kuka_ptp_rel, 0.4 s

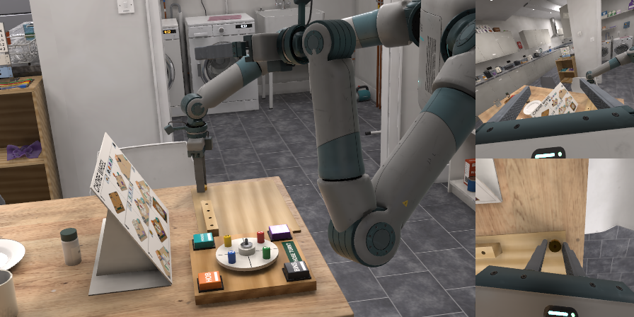R joints 78 34 -109 57 96 -63 -156, 727 -360 26, -1 1 -100, -2 -100 -1, 39. L joints 39 27 12 137 -108 87 -1, 573 205 539, 70 -70 -14, -71 -70 -11, 128. Torso joints 757. Base. Camera 484 1402 738, 7 -94 -33, -100 -5 -6

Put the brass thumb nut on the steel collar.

R: PTP_REL {A1 0.05, A2 0.19, A3 -0.07, A4 0.54, A5 -0.42, A6 0.39, A7 0.48}
R: GRIP(0.4)
